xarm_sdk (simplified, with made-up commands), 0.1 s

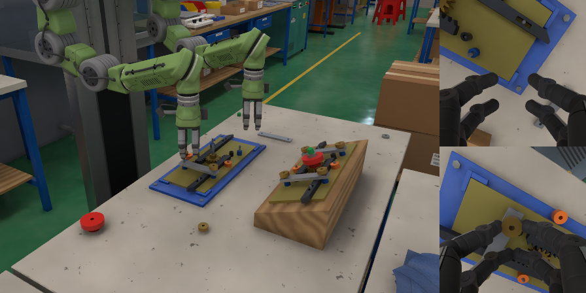R 478 -33 74, 0 0 -100, -76 65 0, 18, tips 18 -18 146, 18 17 146, -18 6 142, -18 -6 142. L 482 211 99, 0 0 -100, -75 67 0, 34, tips 19 25 147, 18 -25 146, -18 -25 146, -18 25 147. Base. Camera 1292 -614 598, -68 58 -45, 65 76 0
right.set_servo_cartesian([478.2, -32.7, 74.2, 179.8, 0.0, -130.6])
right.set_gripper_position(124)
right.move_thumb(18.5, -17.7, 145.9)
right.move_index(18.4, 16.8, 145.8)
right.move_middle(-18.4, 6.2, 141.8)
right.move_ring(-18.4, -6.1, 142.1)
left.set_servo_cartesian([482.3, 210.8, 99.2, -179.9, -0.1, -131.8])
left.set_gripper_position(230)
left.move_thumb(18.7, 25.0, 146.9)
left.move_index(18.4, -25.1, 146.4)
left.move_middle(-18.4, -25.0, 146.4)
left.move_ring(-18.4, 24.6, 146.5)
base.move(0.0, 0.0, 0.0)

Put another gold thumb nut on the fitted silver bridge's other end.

right.set_servo_cartesian([477.8, -32.4, 71.6, 179.9, 0.0, -130.6])
right.set_gripper_position(24)
right.move_thumb(18.5, -5.9, 141.6)
right.move_index(18.4, 0.6, 139.9)
right.move_middle(-18.4, 0.8, 139.5)
right.move_ring(-18.4, -0.6, 139.7)
left.set_gripper_position(231)
left.move_thumb(18.7, 25.1, 146.9)
left.move_index(18.4, -24.9, 146.3)
left.move_middle(-18.4, -24.6, 146.4)
left.move_ring(-18.4, 24.7, 146.5)
base.move(-0.2, 0.1, 0.0)
